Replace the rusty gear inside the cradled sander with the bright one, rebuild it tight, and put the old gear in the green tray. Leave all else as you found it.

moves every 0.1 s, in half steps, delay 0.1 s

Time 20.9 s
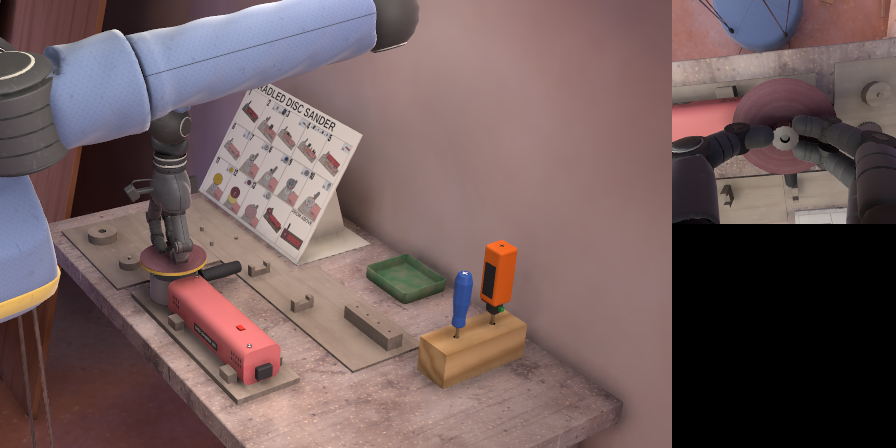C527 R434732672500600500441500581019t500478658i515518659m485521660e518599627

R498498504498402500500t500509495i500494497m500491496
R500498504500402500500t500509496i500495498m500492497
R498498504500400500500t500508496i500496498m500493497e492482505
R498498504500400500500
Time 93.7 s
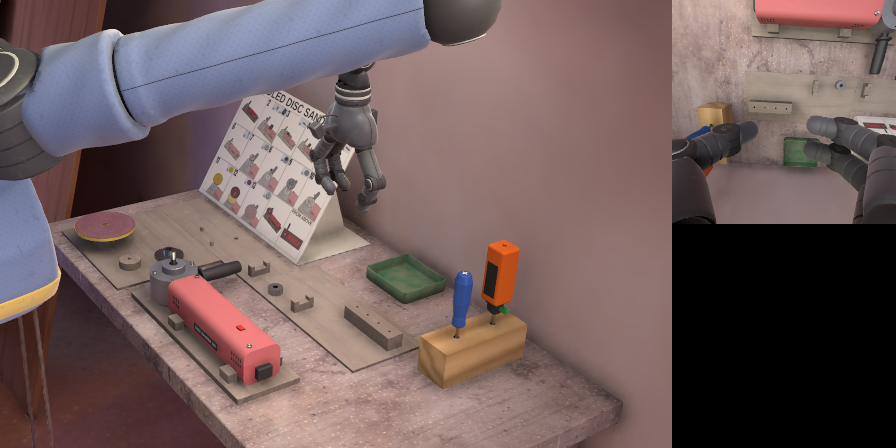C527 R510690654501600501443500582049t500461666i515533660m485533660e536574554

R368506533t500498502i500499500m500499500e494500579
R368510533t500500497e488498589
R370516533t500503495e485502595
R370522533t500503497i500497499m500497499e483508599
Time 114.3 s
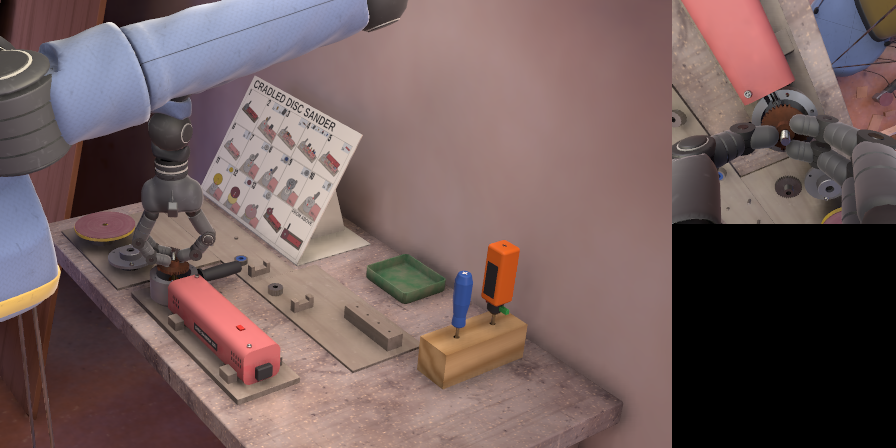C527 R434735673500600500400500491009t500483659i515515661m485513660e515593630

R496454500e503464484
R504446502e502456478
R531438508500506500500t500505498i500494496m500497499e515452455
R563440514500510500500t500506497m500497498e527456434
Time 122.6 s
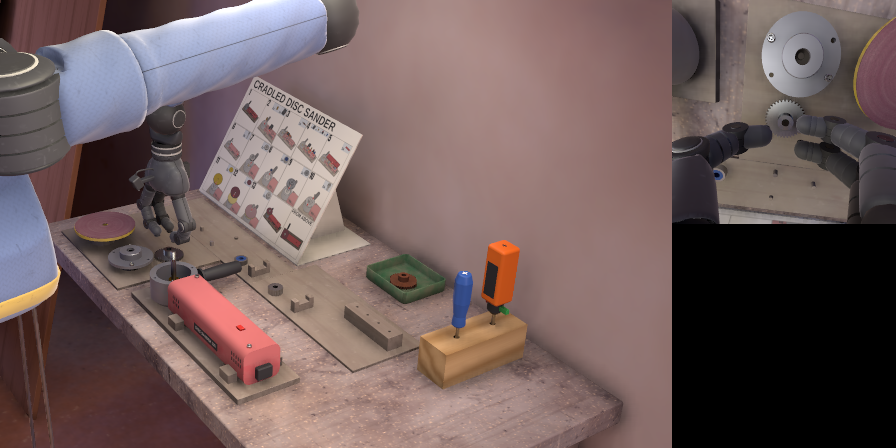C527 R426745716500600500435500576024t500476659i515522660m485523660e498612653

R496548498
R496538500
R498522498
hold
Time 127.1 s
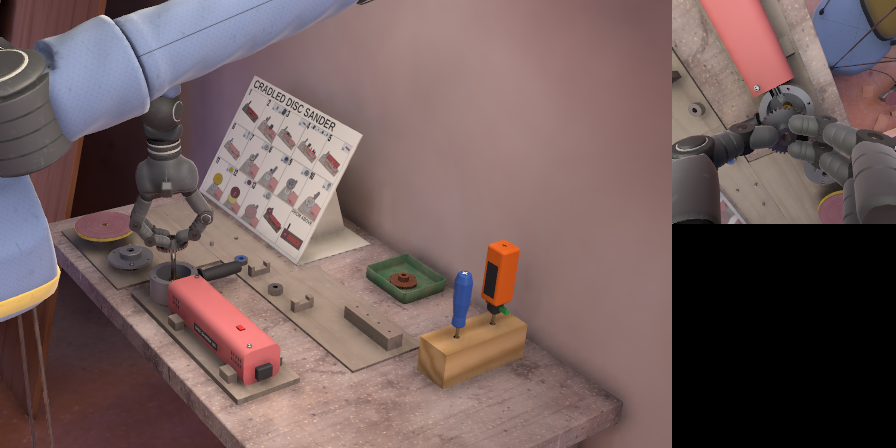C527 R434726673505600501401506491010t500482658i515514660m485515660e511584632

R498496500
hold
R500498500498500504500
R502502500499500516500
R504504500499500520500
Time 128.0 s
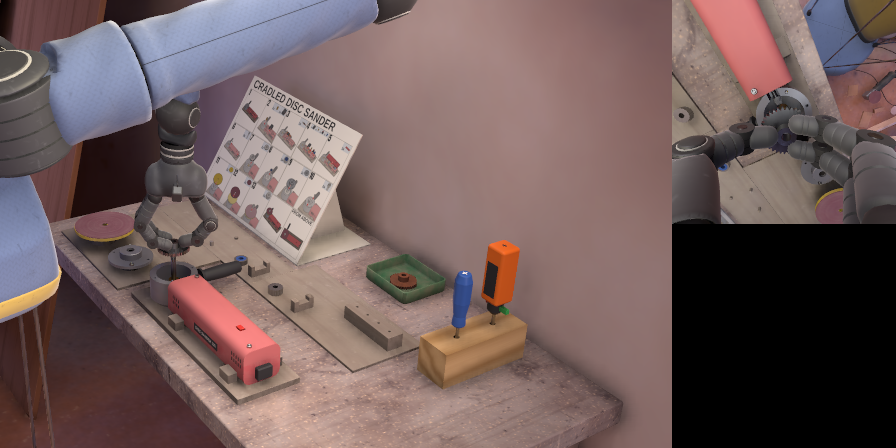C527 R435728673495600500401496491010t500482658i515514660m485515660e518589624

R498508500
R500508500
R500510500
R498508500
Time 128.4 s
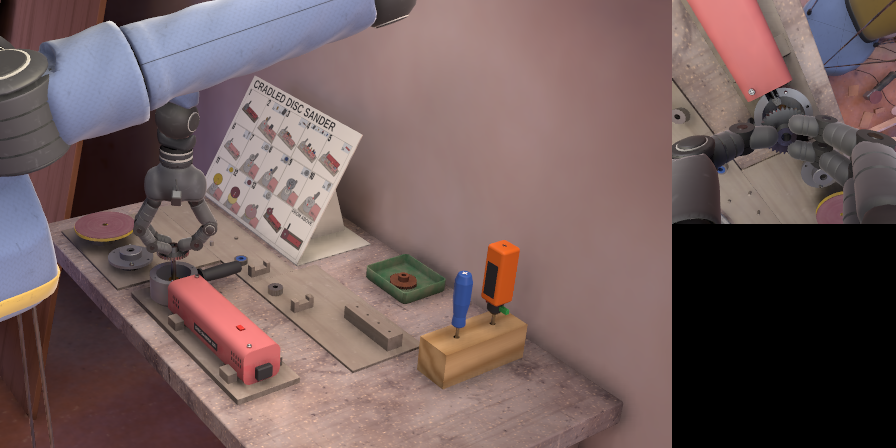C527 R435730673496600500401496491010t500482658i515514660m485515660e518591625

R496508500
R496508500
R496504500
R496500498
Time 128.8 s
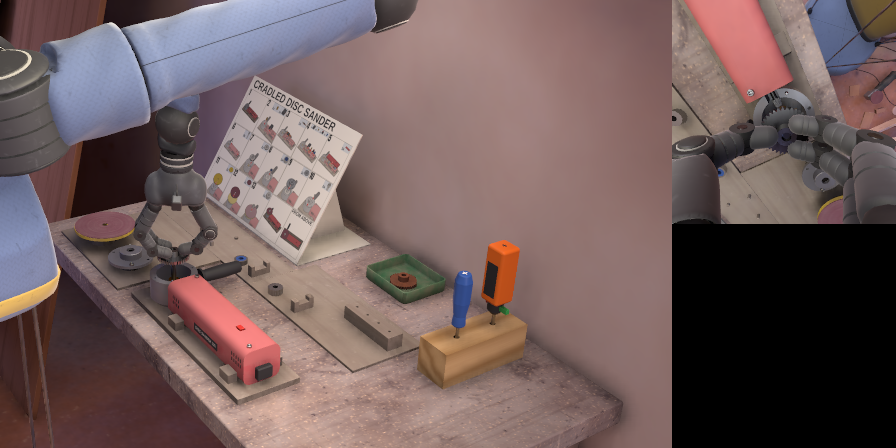C527 R435733673496600500401496491010t500482658i515514660m485515660e518593625

hold
R498502498
R498504500
hold
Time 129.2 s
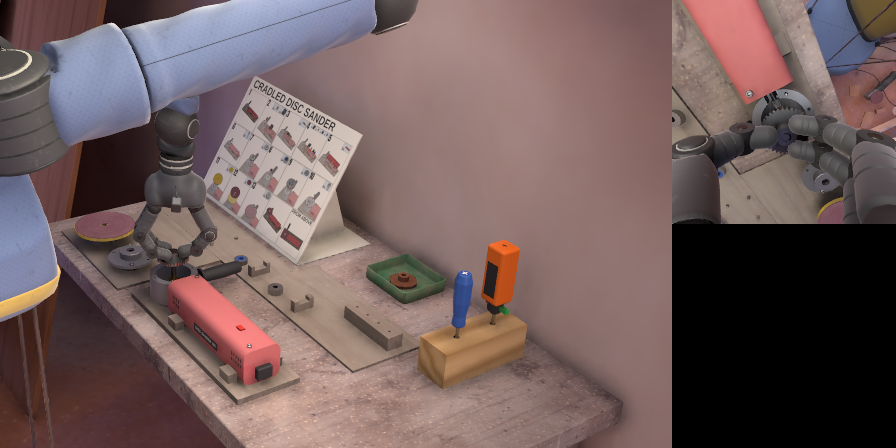C527 R435733673496600500401496491010t500482658i515514660m485515660e518594625

hold
R498500500
R496514500
R496530500e500526506
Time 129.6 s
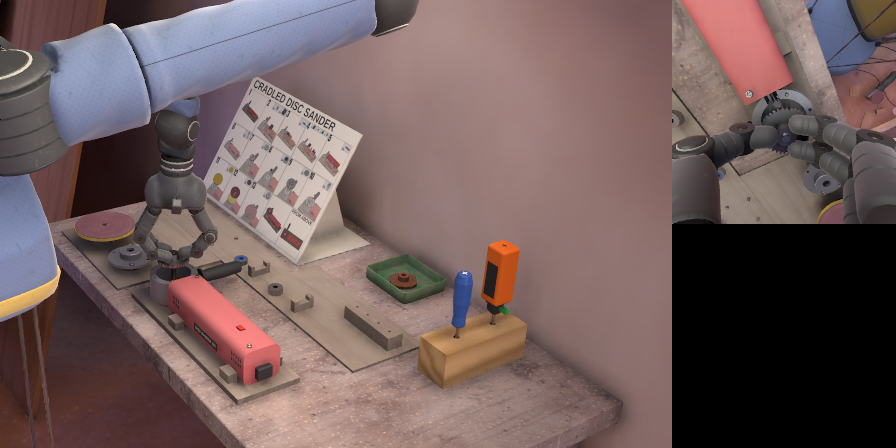C527 R435734673496600500401496491010t500482658i515514660m485515660e518595626

R498536500e500530506
R498532500t500503499m500495497e504526502
R496518500t500501500i500498499m500498499
R496504500t500499500i500501500m500501500
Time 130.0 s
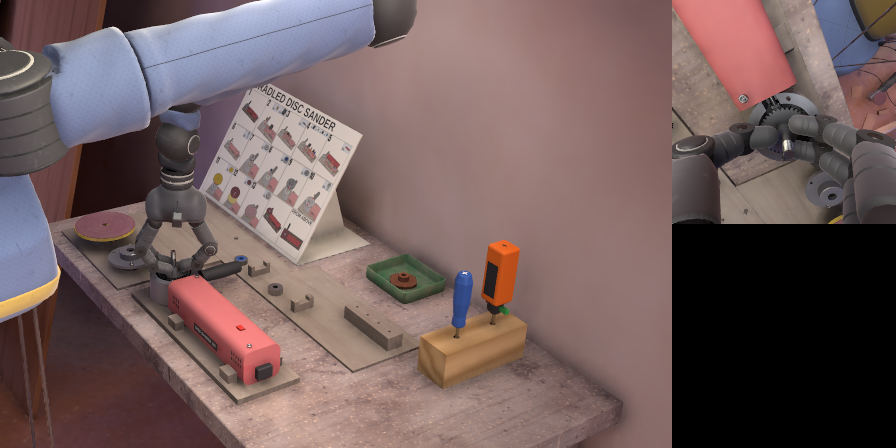C527 R435742673496600500401496491010t500482658i515514660m485515660e518600628

Rt500498500i500502500m500502500
Rt500497500i500504500m500504500
Ri500504500
Rt500499500
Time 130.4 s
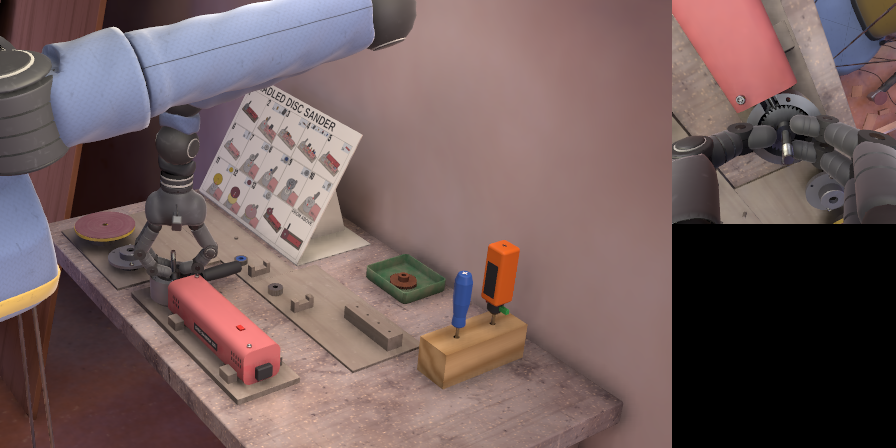C527 R435742673496600500401496491015t500479659i515517660m485518660e518600628

Ri500502500
hold
hold
R498480498t500495500i500506500m500505500
R498462498
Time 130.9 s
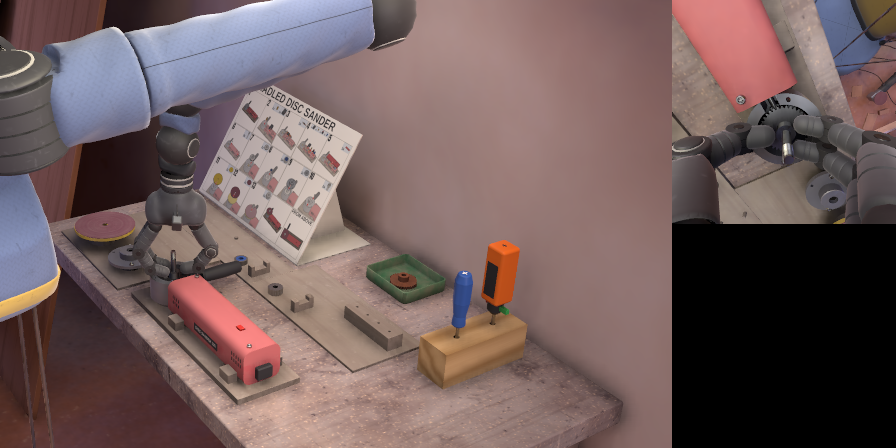C527 R435741673496600500401496491020t500478659i515520660m485520660e518599627

R498440500
R503428508m500502500e501444480
R527432542500500498500e499444482
R556448580e493456490
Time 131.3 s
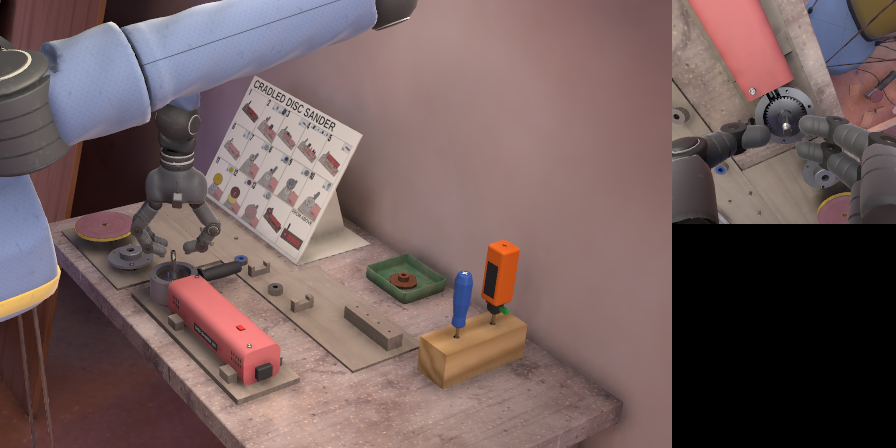C527 R437728676496600501401496491028t500474659i515525660m485525660e518588624

R574470607498500498500
R578490613500500496500
R578514613e484512529
R574534605502500496500
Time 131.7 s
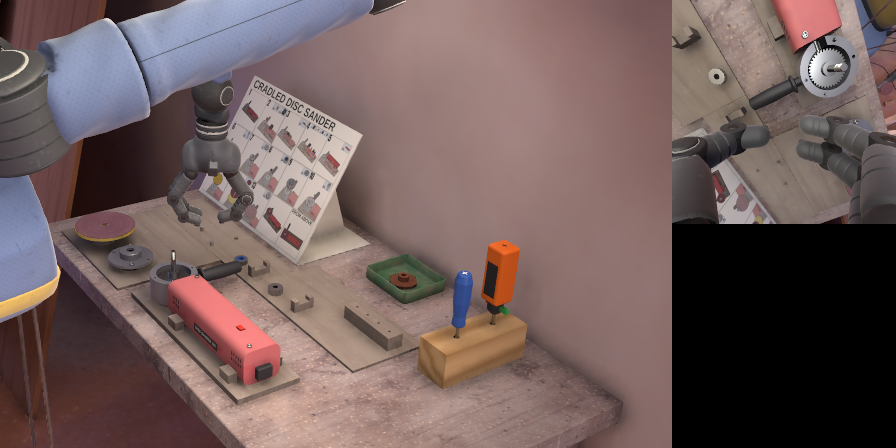C527 R453725699497600500400497491028t500474659i515525660m485525660e515586627

R556566580502500496500
R538594553502502496500
R518592527502500496500e488566535
R507570510502500496500
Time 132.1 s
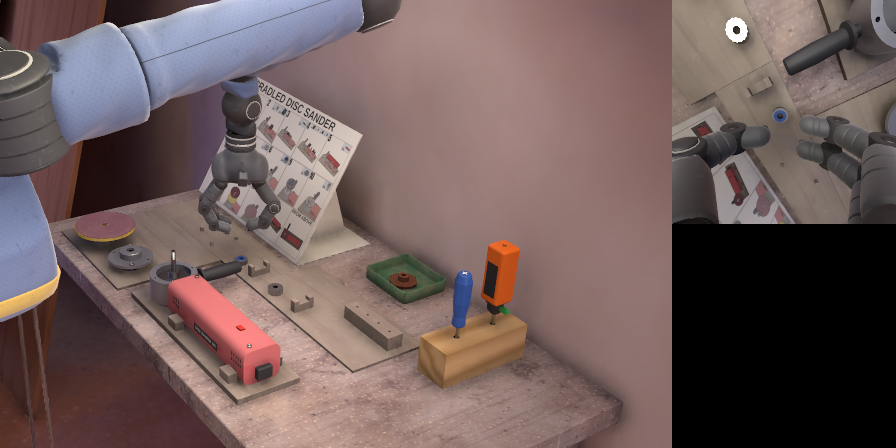C527 R463742712499600499400499491028t500474659i515525660m485525660e512598635

R498536502
hold
hold
R498520498
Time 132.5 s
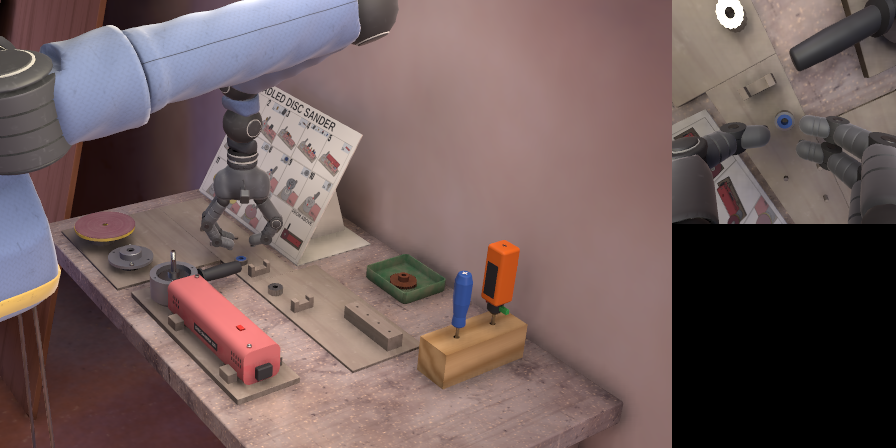C527 R463747713500600500400500491028t500474659i515525660m485525660e512601636

R498542498
R498550500
R498538502
R498520500
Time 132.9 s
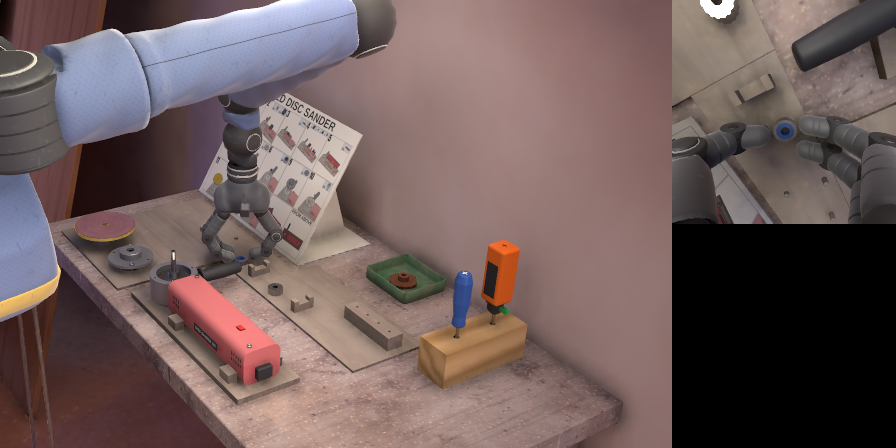C527 R463756713500600500400500491028t500474659i515525660m485525660e511608638

R498504498
hold
Rt500505500i500496500m500496500
Rt500506500i500495500m500495500
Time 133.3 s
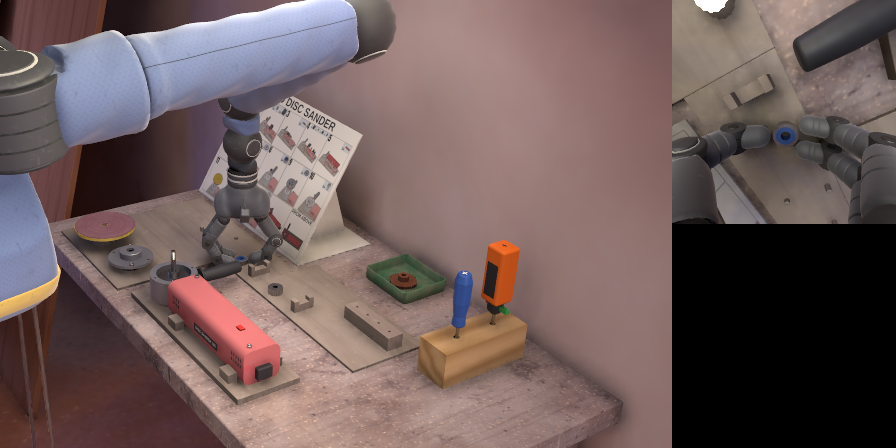C527 R463757712500600500400500491027t500475659i515524660m485524660e512609638

Ri500495500
Rt500503500i500495500m500495500
Rt500498500i500495500m500500501
Rt500499499i500499499m500499499
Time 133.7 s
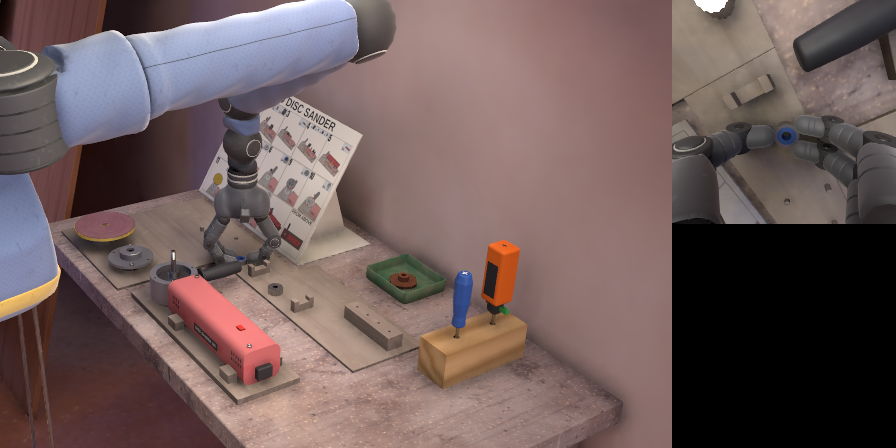C527 R463757712500600500400500491018t500478659i515519660m485519660e512609638

Rt500502498i500499499m500499499
Rt500504498m500498499
Rt500503499m500499500
Rt500503499i500498499m500498499
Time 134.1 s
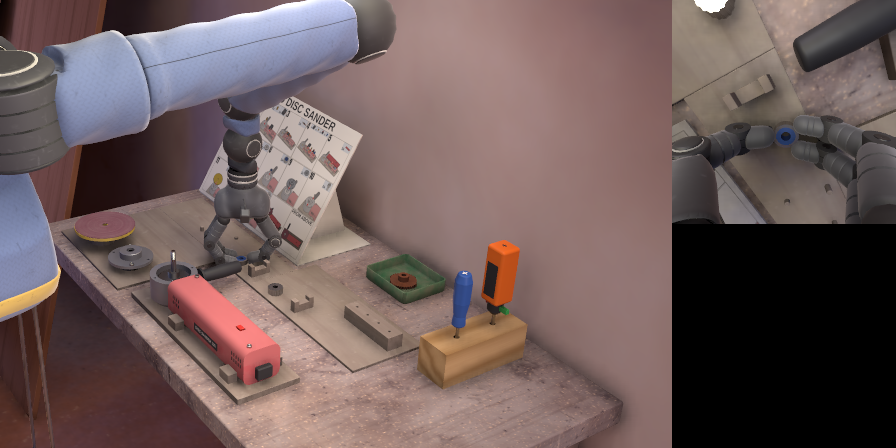C527 R463757712500600500400500491018t500479658i515519660m485519660e512609638

Rm500497499
hold
Ri500497499
R496494500t500503499
R496478500e500482498
R498456500m500497499
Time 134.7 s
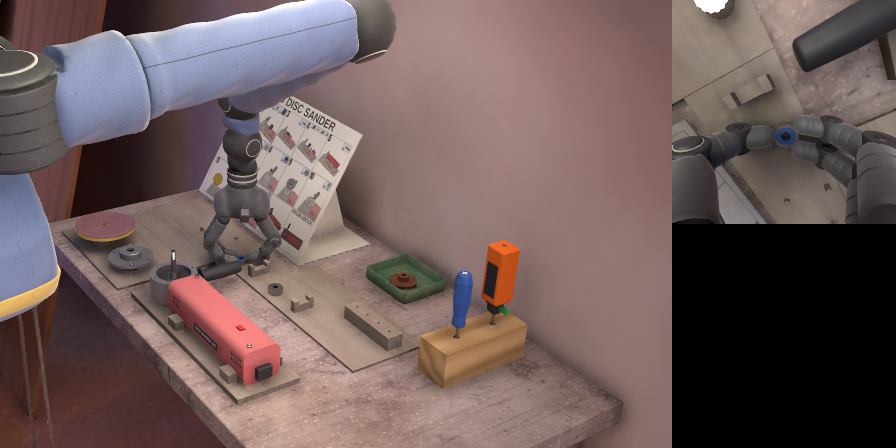C527 R463755712500600500400500491017t500479658i515519660m485519660e512607638

R496426496
R491402491
R480390477t500504499i500496499m500496499e508424471
R467394458500500500500
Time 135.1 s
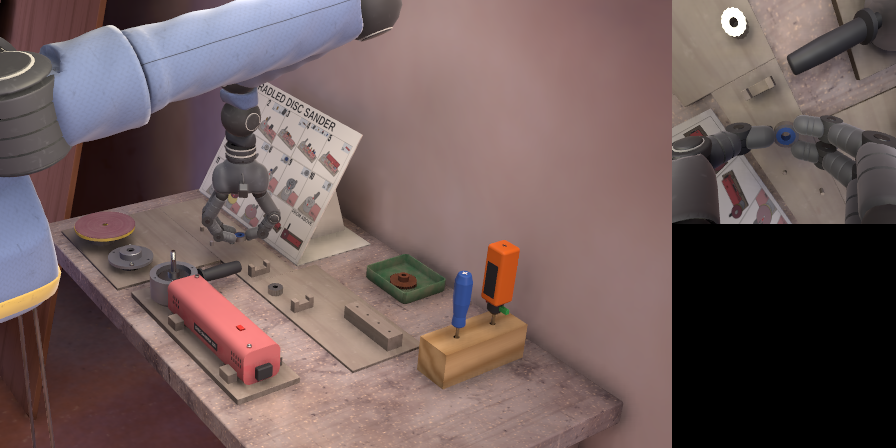C527 R462737710500600501400500491017t500479658i515519660m485519660e513594633

R447416438i500496498
R434446416m500496498e510464471
R425474405e509480479
R423492401e507496487
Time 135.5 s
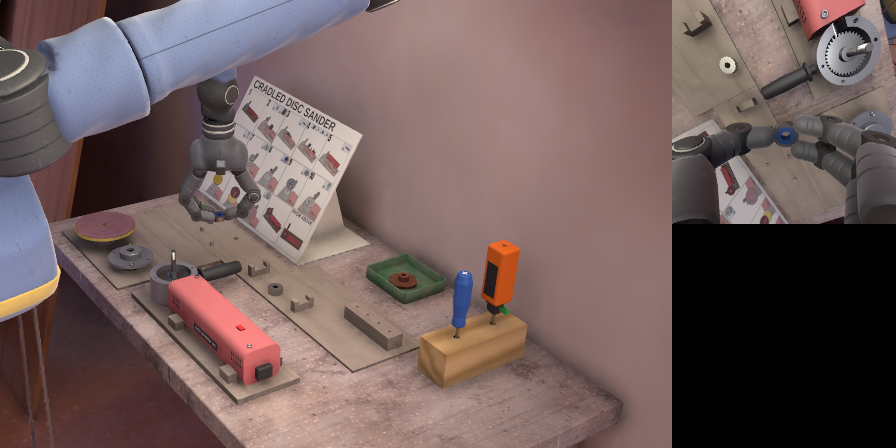C527 R449724693501600501400501491017t500479658i515519660m485518660e515584627

R425502405e504508496
R432506415e500510502
R447514436
R463518457
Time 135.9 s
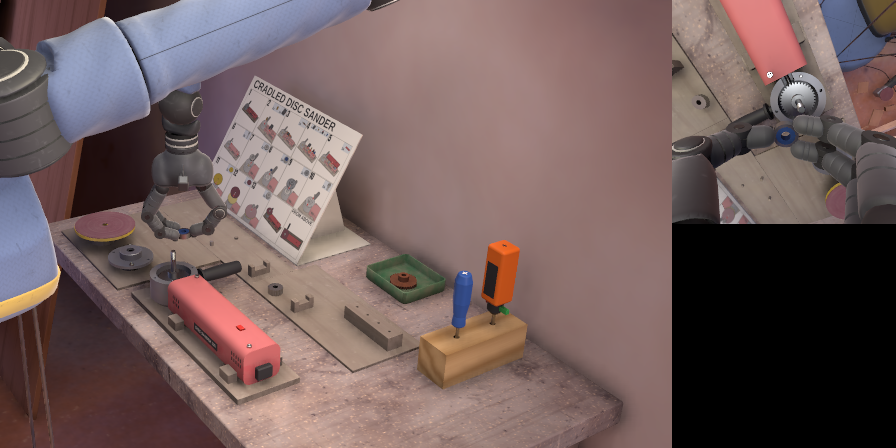C527 R436726676501600501400501491017t500479658i515519660m485518660e515585627

R480512479
hold
hold
R498498498
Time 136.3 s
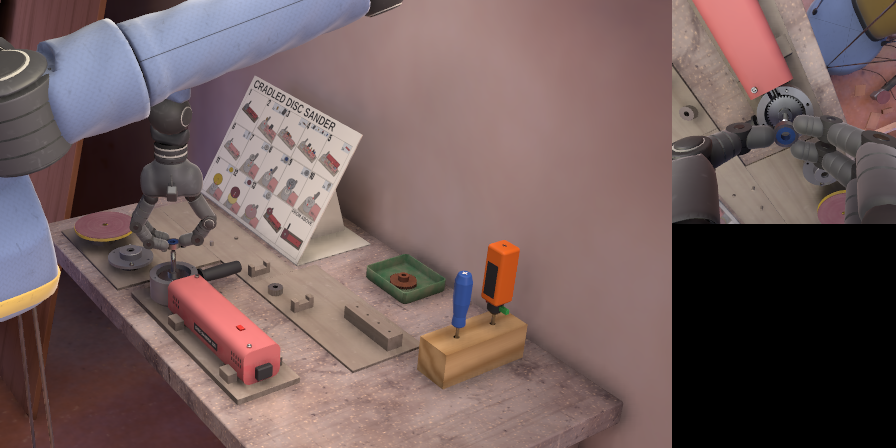C527 R434728673500600501400500491017t500479658i515519660m485518660e515587628

hold
hold
R496502500
R496506500
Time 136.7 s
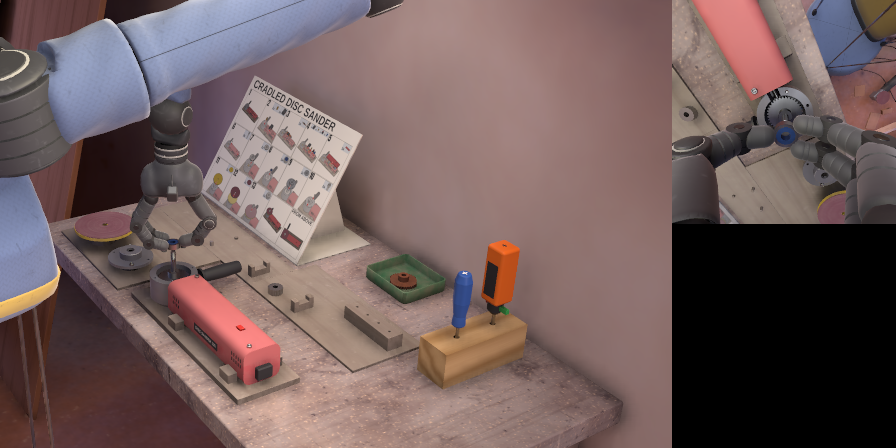C527 R434728673500600500400500491017t500479658i515519660m485518660e515587628

R496508500
R498510498
R498510498
R498510500
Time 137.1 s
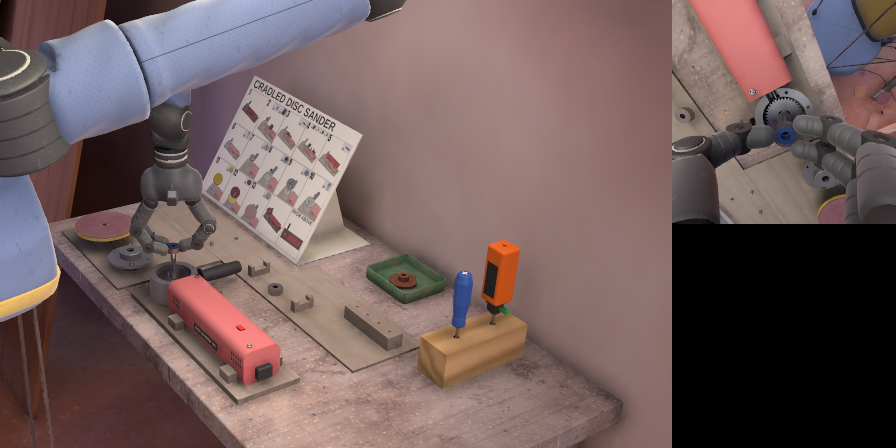C527 R434730673500600500400500491017t500479658i515519660m485518660e515590628

R498510500
R496510500
R496508500
R496510500
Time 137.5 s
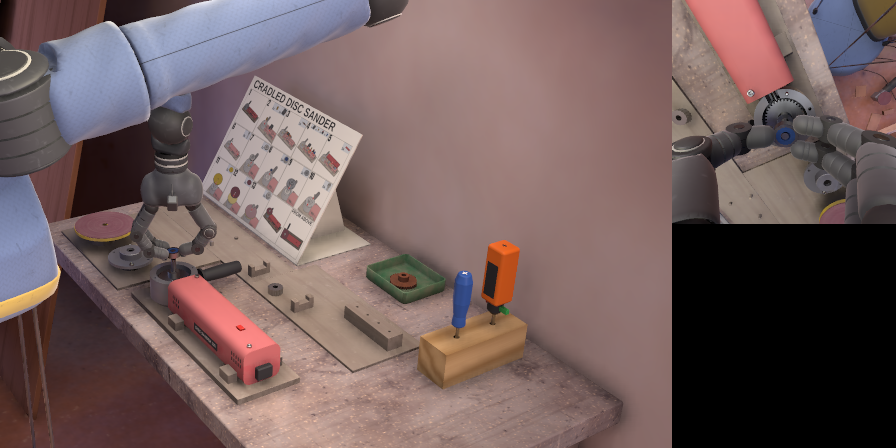C527 R434733673500600500400500491017t500479658i515519660m485518660e515592629

R498510500
R498510500
R496506500
R496502500
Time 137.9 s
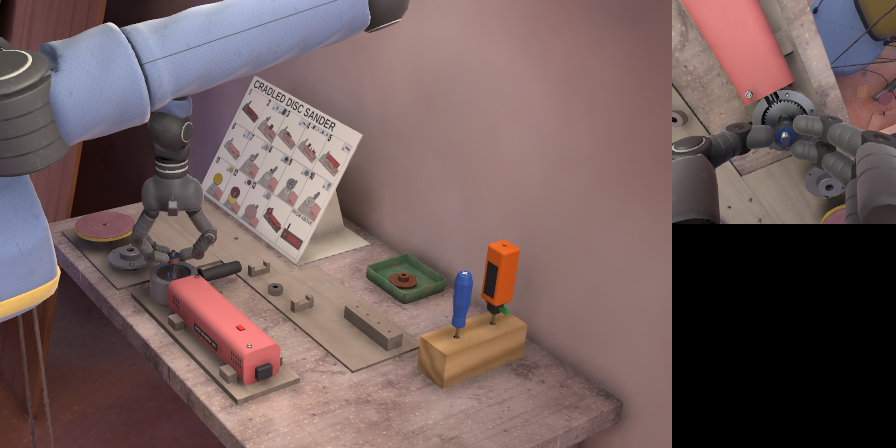C527 R434735673500600500400500491017t500479658i515519660m485518660e516594629

hold
hold
R498510498
R498522498
R496524500e498518506
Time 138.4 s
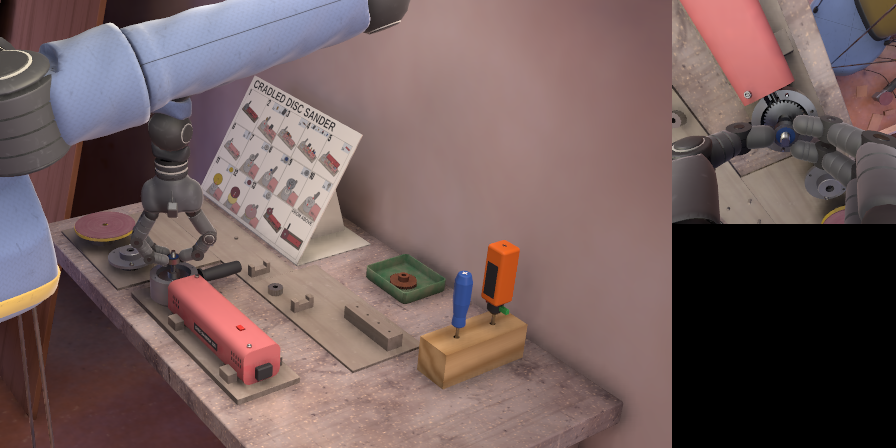C527 R434737673500600500400500491017t500479658i515519660m485518660e516596630

R496520500t500503499i500497499
R496510498t500501500i500499500m500499500
Rt500499500i500501500m500501500
Rt500498500i500503500m500503500
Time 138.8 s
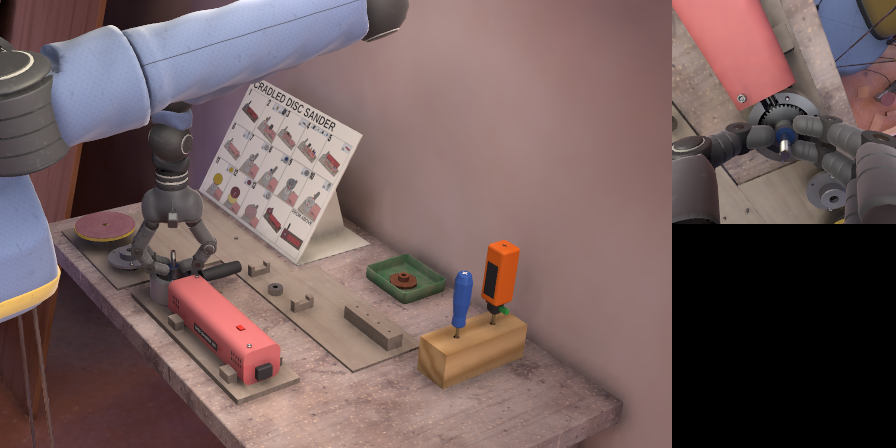C527 R434741673500600500400500491018t500478659i515519660m485518660e515598631

Rt500497500i500504500m500504500
R498500500
hold
Ri500501500m500502500
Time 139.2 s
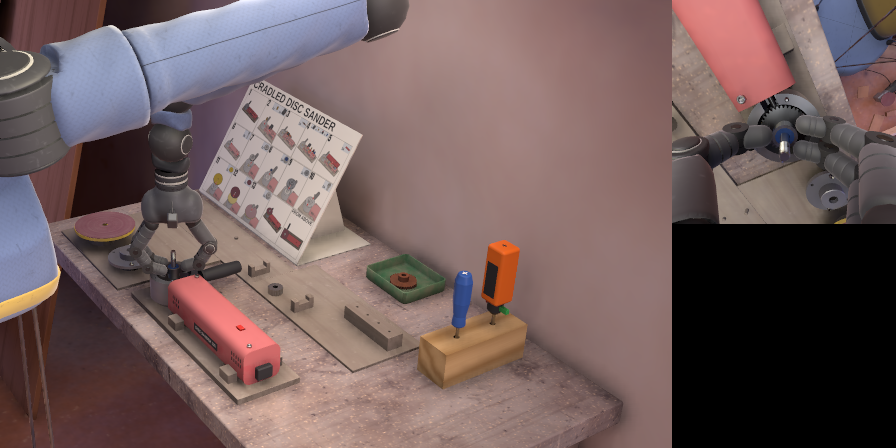C527 R434741672500600500400500491024t500475659i515522660m485522660e515598631

Rm500501500
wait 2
R496482500
R496464500t500497500i500504500m500504500
R498444500t500490501i500510500m500510500
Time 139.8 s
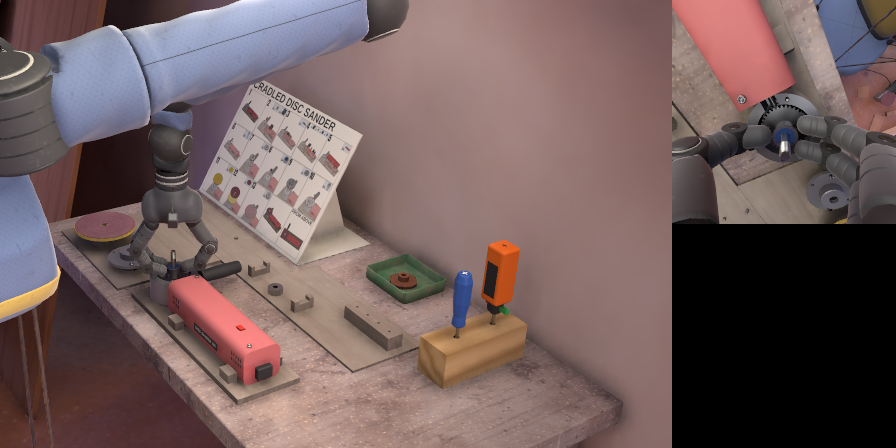C527 R434739673500600501400500491026t500475659i515523660m485523660e515595630

R492434505500498500500t500491500
R470436534500496500500e475452518
R446452564498492500500e452464554
R428472585498490498500e435484579
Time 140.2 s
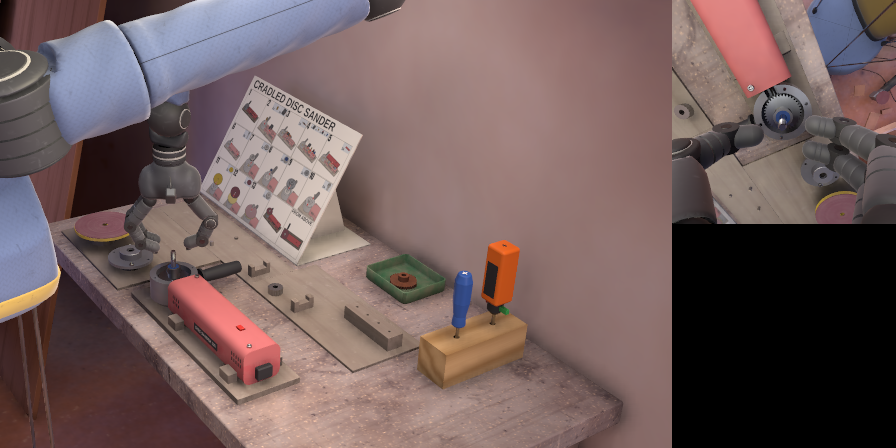C527 R431726677500600501401500489044t500466659i515532660m485533660e510586634

R424492592498490498500e436502581
R424508592500490500500e433514579
R428524585502490500500e435528575
R441548566502490500500e448548564
